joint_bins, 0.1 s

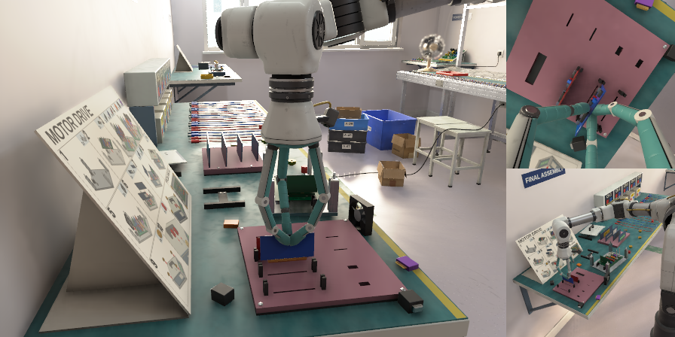R joints 74 31 -82 80 -104 85 146, 571 -75 74, 1 3 -100, 12 99 4, 1, tips 0 -8 198, 3 5 199, -5 5 198. Torso joints 421. Base. Camera 762 423 361, -25 -91 -32, -96 27 -1

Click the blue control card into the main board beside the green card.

130 132 129 132 130 131 129 70 128 127 129 129 127 129 129 127 128 128 128 128 128
